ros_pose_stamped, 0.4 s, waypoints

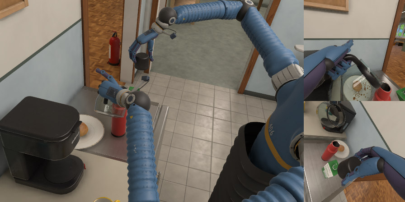R 682 -340 327, 0 0 -100, 85 53 0, 77, tips 14 0 145, 23 91 143, 5 92 144, -11 86 139. L 750 -27 327, 29 -75 -60, -94 -11 -32, 0, tips 60 -116 88, 23 -40 57, 5 -37 54, -12 -35 46. Camera 464 827 958, 10 -80 -60, -97 -21 12
right_pose: {position: {x: 0.6816, y: -0.3398, z: 0.3272}, orientation: {x: 0.483, y: 0.876, z: -0.001, w: 0.000}}
right_gripper: {position: 0.0771}
right_thumb: {thumb_x: 0.0144, thumb_y: -0.0004, thumb_z: 0.1446}
right_index: {index_x: 0.0229, index_y: 0.0913, index_z: 0.1429}
right_middle: {middle_x: 0.0053, middle_y: 0.0920, middle_z: 0.1435}
right_ring: {ring_x: -0.0108, ring_y: 0.0857, ring_z: 0.1386}
left_pose: {position: {x: 0.7503, y: -0.0275, z: 0.3274}, orientation: {x: 0.619, y: -0.644, z: 0.415, w: 0.171}}
left_gripper: {position: 0.0000}
left_thumb: {thumb_x: 0.0596, thumb_y: -0.1158, thumb_z: 0.0879}
left_index: {index_x: 0.0225, index_y: -0.0395, index_z: 0.0572}
left_middle: {middle_x: 0.0055, middle_y: -0.0370, middle_z: 0.0539}
left_ring: {ring_x: -0.0118, ring_y: -0.0348, ring_z: 0.0465}

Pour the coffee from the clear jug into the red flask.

right_pose: {position: {x: 0.6815, y: -0.3398, z: 0.3272}, orientation: {x: 0.483, y: 0.876, z: -0.001, w: 0.000}}
right_gripper: {position: 0.0622}
right_thumb: {thumb_x: 0.0163, thumb_y: 0.0358, thumb_z: 0.1463}
right_index: {index_x: 0.0214, index_y: 0.0603, index_z: 0.1379}
right_middle: {middle_x: 0.0054, middle_y: 0.0759, middle_z: 0.1412}
right_ring: {ring_x: -0.0103, ring_y: 0.0824, ring_z: 0.1385}
left_pose: {position: {x: 0.7329, y: 0.0170, z: 0.3202}, orientation: {x: 0.649, y: -0.521, z: 0.527, w: 0.173}}
left_thumb: {thumb_x: 0.0591, thumb_y: -0.1157, thumb_z: 0.0875}
left_index: {index_x: 0.0226, index_y: -0.0422, index_z: 0.0567}
left_middle: {middle_x: 0.0054, middle_y: -0.0400, middle_z: 0.0529}
left_ring: {ring_x: -0.0116, ring_y: -0.0371, ring_z: 0.0453}
